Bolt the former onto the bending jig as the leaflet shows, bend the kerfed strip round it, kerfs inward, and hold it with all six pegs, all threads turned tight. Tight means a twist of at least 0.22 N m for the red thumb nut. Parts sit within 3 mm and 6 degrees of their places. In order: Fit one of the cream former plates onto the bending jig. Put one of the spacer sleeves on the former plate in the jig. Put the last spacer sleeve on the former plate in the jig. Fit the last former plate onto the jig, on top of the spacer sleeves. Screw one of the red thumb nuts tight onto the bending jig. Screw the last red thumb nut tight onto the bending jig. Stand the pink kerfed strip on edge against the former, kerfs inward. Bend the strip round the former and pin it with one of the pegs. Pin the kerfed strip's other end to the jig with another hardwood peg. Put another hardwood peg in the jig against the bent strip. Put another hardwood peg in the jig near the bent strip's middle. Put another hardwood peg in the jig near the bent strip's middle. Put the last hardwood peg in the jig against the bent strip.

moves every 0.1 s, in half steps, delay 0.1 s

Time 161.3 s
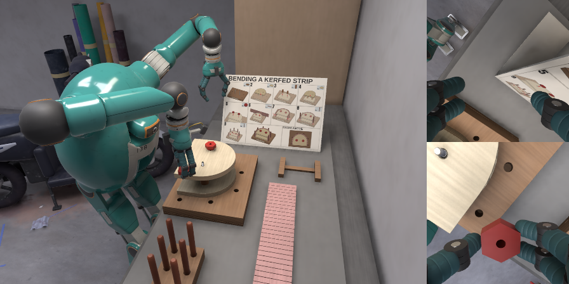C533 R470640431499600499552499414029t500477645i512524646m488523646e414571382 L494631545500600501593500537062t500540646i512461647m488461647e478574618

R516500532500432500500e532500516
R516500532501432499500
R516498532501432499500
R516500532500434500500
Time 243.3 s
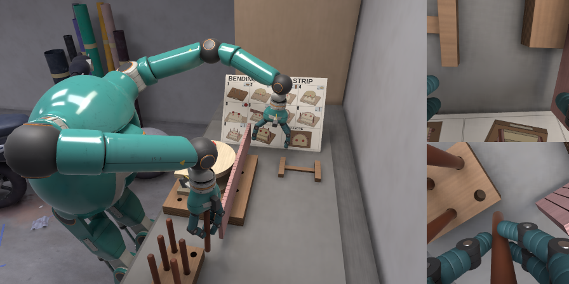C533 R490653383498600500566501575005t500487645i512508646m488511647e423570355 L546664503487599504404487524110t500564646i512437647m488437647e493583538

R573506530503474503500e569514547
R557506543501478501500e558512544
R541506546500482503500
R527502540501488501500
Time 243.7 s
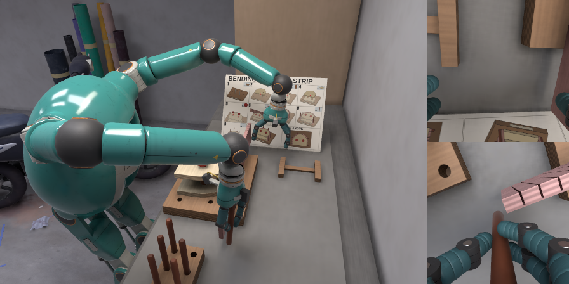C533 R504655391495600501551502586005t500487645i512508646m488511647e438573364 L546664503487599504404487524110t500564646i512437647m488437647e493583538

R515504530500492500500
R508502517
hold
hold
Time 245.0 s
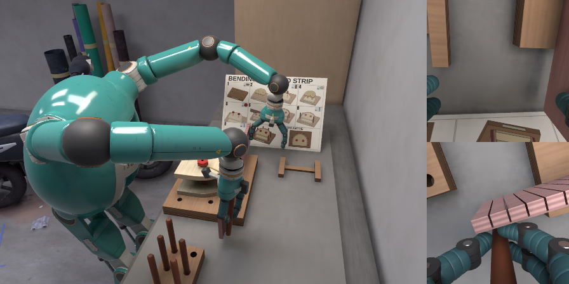C533 R502655398494600503547500588005t500487645i512508646m488511647e440574366 L543664504487599503404487525110t500564646i512437647m488437647e492581541

R476500504500516500500i500499500e485486492 L481500507497496500500
R469500508500522500500e480482491 L476500509499494501500
R460500510500528500500e475482488 L469498510499490501500e488486534
R454500513500530500500 L464500512497486500500e486488543
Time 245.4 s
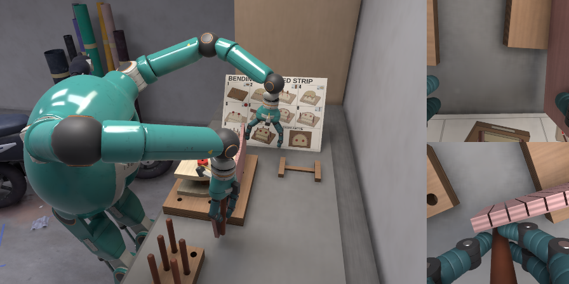C533 R497655399495600505557499582005t500487645i512508647m488511647e436571364 L539664505487599502403487522110t500564646i512437647m488437647e490579546

R454498519501532501500 L461500514497482500500
R454498521501532501500 L463500513500480500500
R461500520501528501500 L466498510500482500500
R467502517500524503500 L470500509499484501500
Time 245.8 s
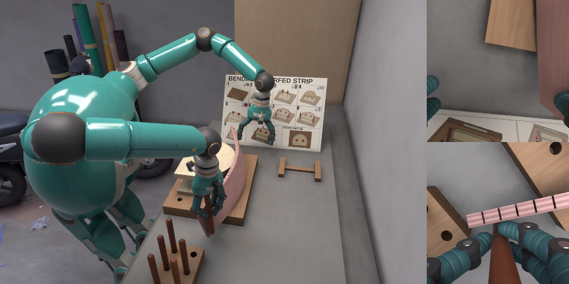C533 R487655402496600506575499566005t500487645i512508647m488511646e430568361 L531664508487599499401488509108t500562646i512437647m488437647e487575554

R476500515499518501500i500497499 L477500508499486501500t500503499
R483498514500514500500t500506497i500496498m500494498 L483500505500488500500t500504499
R490498510t500507497 L490500504t500505499
Ri500496498m500493497
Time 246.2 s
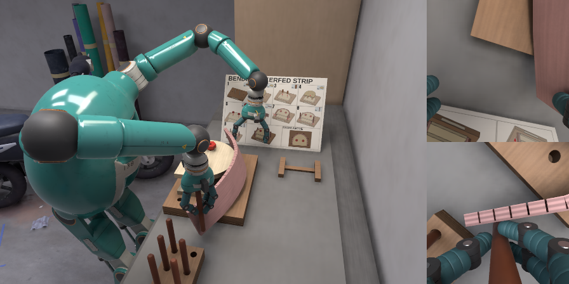C533 R482655405497600506584499554005t500487645i512508647m488511646e428566360 L526663509487599497401487498107t500561646i512437647m488437647e485573558

Rt500508497i500495498 Lt500506499
Rm500492497
R497500503t500509497 L497502500t500507499
R493498507501504501500 L493500501500498500500
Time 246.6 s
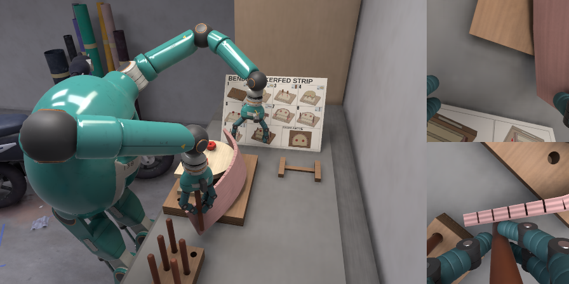C533 R481655405497600506585499553004t500488645i512508647m488511646e428566360 L526663509487599497401487497108t500562646i512437647m488437647e485573559

R490498510501508501500e498492504 L489500503500494500500
R487498512500508500500 L486500502500492500500t500505499
R485500514500510500500t500507497m500493498 L484500504500490500500t500505499
R484498515500512500500m500494498 L483500505500488500500t500505498e494500520
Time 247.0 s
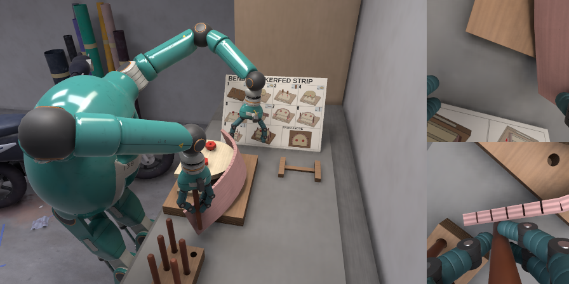C533 R479655406497600506588500548004t500488645i512508647m488511646e427565360 L524663509487599496401487493110t500564646i512437647m488437647e484573560

R481498518503514500500i500496498 L479502506500488500500e492504521
R480498522503516500500t500506497i500496499 L476502506500486500500
R477500525500518500500i500497499 L472502505500482500500
R475500529500520500500 L467504506501478501500
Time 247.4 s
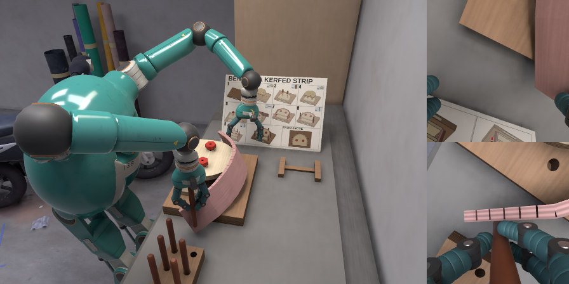C533 R476655409498600507593499538005t500488645i512508647m488511646e426563360 L521663510488599495402488483109t500563645i512437647m488437647e482572564

R475496532501522501500 L467504506503476503500
R477498530501524501500t500506498 L465504503504474507500t500506499
R475500532500526500500t500507497i500496498m500493498 L463506502504470510500e495508515
R475500535500528500500i500495498 L460506499505466511500e497510514
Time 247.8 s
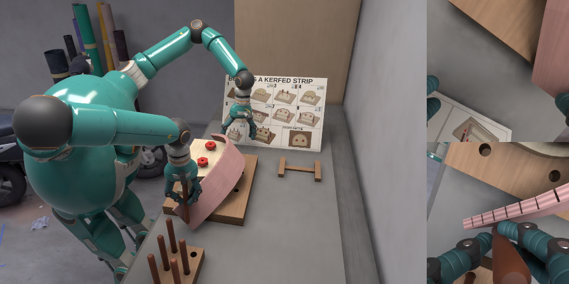C533 R470655415499600507598500522005t500488645i512508647m488511646e426561362 L514664512486599495407485466109t500563645i512437647m488437647e480571567

R476500536501528501500 L456508497505462511500
R478500535503530500500t500507497i500495498m500494498e506478524 L455506496505460511500t500510498
R481502532501530499500t500506498i500496498m500494498e509478527 L455504499507460513500
R485498531500528500500i500500499m500492497 L458504499505460511500t500507498e494510517
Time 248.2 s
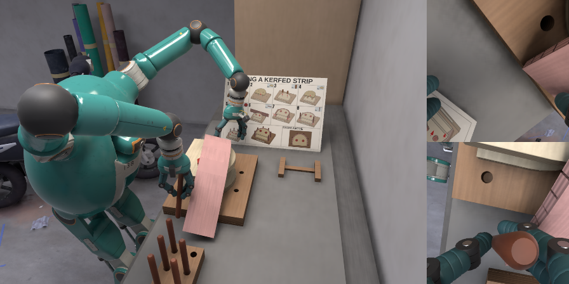C533 R465655423500600508600500500005t500488645i512507646m488513647e427557366 L505665513478597494421479442110t500564645i512437647m488437647e479572570

R489498529500528500500i500501500e512494516 L463504496505460511500
R494502525500526500500e514502509 L463506496505460511500t500509498
R494502520501524501500e512500510 L462506492505462511500
R494500517501522501500e511496514 L463508490505466511500t500514498
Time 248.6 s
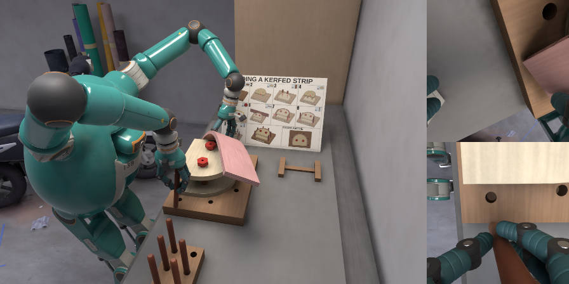C533 R462655430502600507598500479005t500488645i512507646m488513647e430555371 L497665514472595490444475421105t500559646i512437647m488437647e476573575

R497498517500520500500 L465510489505470509500t500517497e497510511
R497500514500518500500 L466510488505474509500t500520496e498516513
R498500510501514499500 L469510488507478507500t500523495e500512508
R500498508501512499500 L475506485505480506500t500523495e500504503
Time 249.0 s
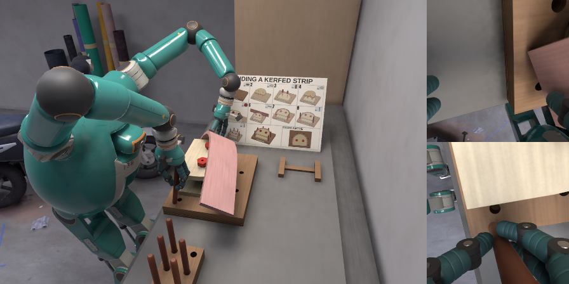C533 R461655434502600507593501464005t500488645i512507646m488513647e432553374 L491665514467593483466472410102t500556647i512437647m488437647e474575579

R500500506500512500500 L475508482505484506500t500524494e504498493
R500500506500512500500 L476508481505486506500t500527493
R500500503500510500500 L478508480505488506500t500529493
R500498500 L481508480t500531492
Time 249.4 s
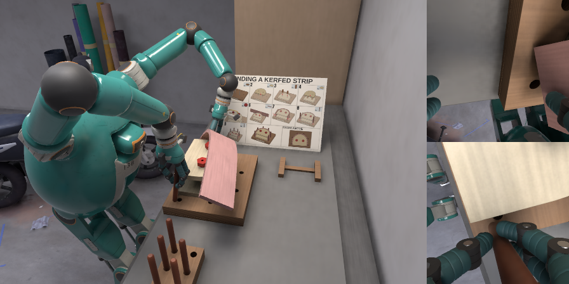C533 R461655436503600507589500455005t500488645i512507646m488513647e433552377 L488665514466592479482472406101t500555647i512437647m488437647e472576581

Lt500532491
Lt500530490
Ri500499500m500491496 Lt500531489
Lt500531488
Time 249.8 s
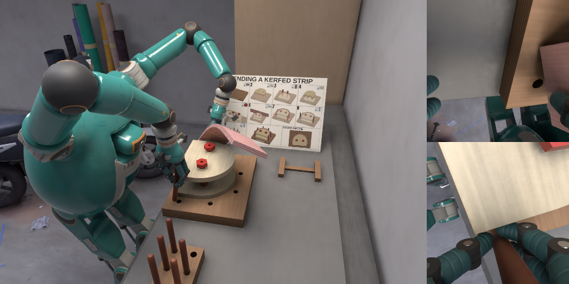C533 R461655436503600506588500453005t500488645i512507646m488513647e433552377 L486665514465591479485472405105t500559647i512437647m488437647e472576582

R500500500t500506498i500498500m500490496
R500500503 L500502492t500518491
R501500501 L499500493t500517492
R501500501i500498499m500491497 L500500492t500514494
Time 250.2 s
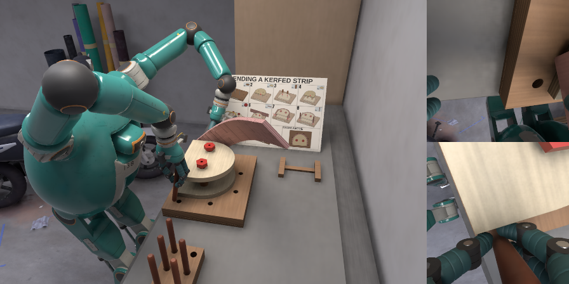C533 R461655437503600506588500453005t500488645i512507647m488512647e433552377 L486666513465591480485473405118t500572643i512437647m488437647e473576581

Lt500512495
Lt500510496
Rt500505498i500499500m500492497 Lt500508497
Lt500507498
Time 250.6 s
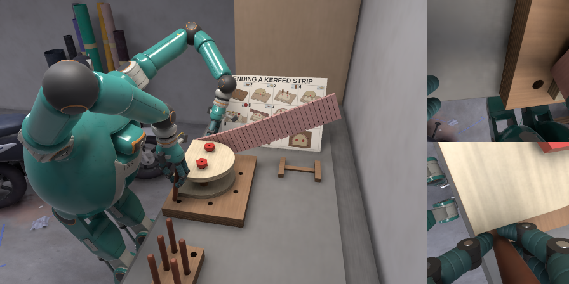C533 R461655437503600506588500453005t500488645i512507647m488513647e433552377 L486666513465591480485473405119t500573643i512437647m488437647e473576581

Lt500505498
R501502504 L502498496t500502499
Rt500504498i500499499 Lt500500499
Lt500499500
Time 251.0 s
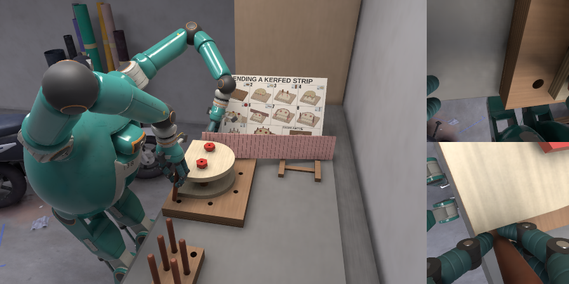C533 R461655437503600506588500453005t500488645i512507647m488513647e433552378 L486666513465591480485474405119t500573643i512437647m488437647e473576581

R501500504 Lt500498500
Rt500505498m500490496 Lt500497501
Rt500506497i500498499m500489495 Lt500496501
Rt500507497 L503500497t500496501
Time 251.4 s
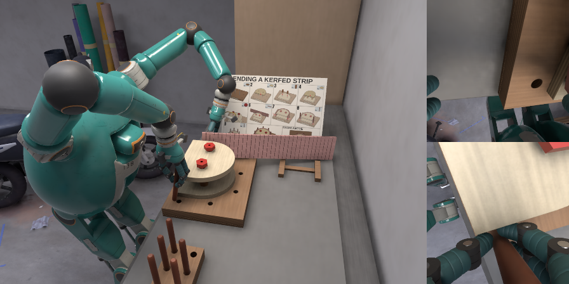C533 R461655437503600506588500453005t500488645i512507646m488513647e434552378 L485666512465591480484473405115t500569644i512437647m488437647e473576580

R503500506i500497499 L502500496t500497501
Rt500508497m500488495 Lt500497500
Ri500496499 L500500497
hold
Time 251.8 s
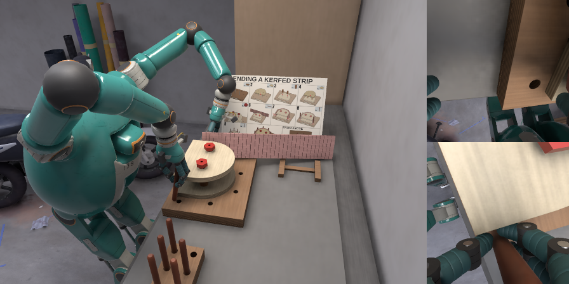C533 R461655437503600506588500453004t500488644i512507646m488512647e434552378 L486666512465592480484474405110t500564645i512437647m488437647e473576580

hold
hold
hold
L500502503t500501501
hold
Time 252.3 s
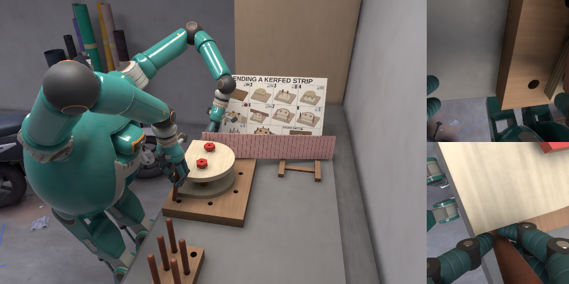C533 R461655437503600506588500453004t500488644i512507646m488512647e434552378 L486666511465592481484474405109t500563645i512437647m488437647e473575580

hold
hold
R499498493 L501500501503500500500
R498496477501498499500 L503498503
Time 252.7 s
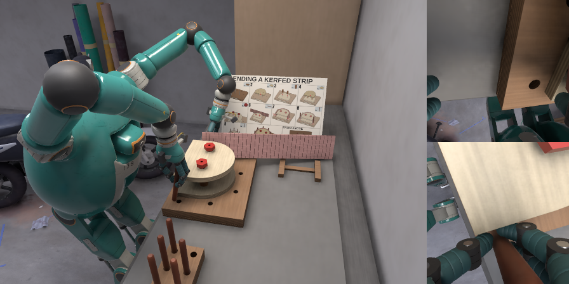C533 R461655437503600506588500453004t500488644i512507646m488512647e434552378 L486666512465592480484474405110t500564646i512437647m488437647e473576580

R505494459503488497500t500507497i500499499m500489495 L504494502507502499500
R517496448504476496500t500505498i500501500m500490496 L503492500511504500500t500501500
R534498443504462493500e469528447 L501490499513504502500
R548500441506452492500t500506498m500489496e473534451 L503490500513504502500
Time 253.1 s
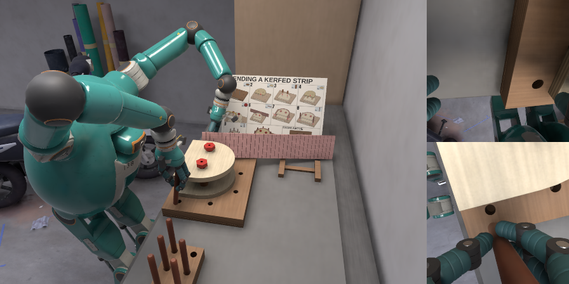C533 R463654429505599509592499461004t500488644i512506646m488512647e428555369 L486665512465593486483479404110t500564646i512437647m488437647e474574578

R554500441507448490500i500499500e477542453 L504490502514504500500
R554500441507446490500t500507498e480540458 L503492500514504500500
R551500438507446490500m500488495 L504490499511506500500
R546502435507448490500m500489495 L504492499511506500500
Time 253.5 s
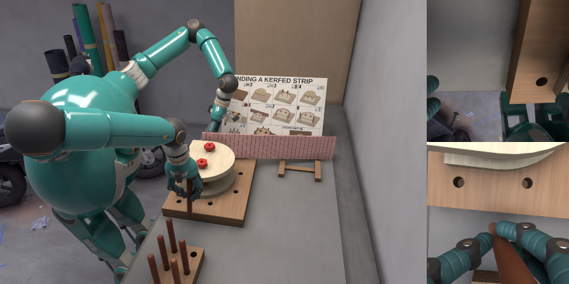C533 R475653416507598516600493498004t500488645i512506646m488512647e423563359 L487663513464593496480488403110t500564646i512437647m488437647e477572573

R537500429509454492500m500490496 L503492500511504500500
R526502423507458493500t500506498i500500499 L501494499510502502500
R509502422506466495500t500505498i500501500m500491496 L501494499508502500500
R495502425504474499500e472518479 L501496499506502500500
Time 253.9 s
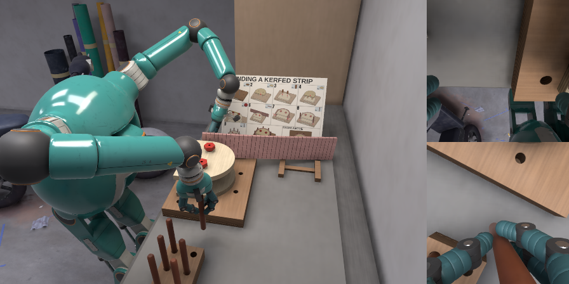C533 R484654401505597525594487532004t500488645i512506646m488512647e418572351 L488661513463593505477496403110t500564646i512437647m488437647e479571569

R479504437501484499500e464508482 L500498500503502500500
R469504452
R470502468
R479498478
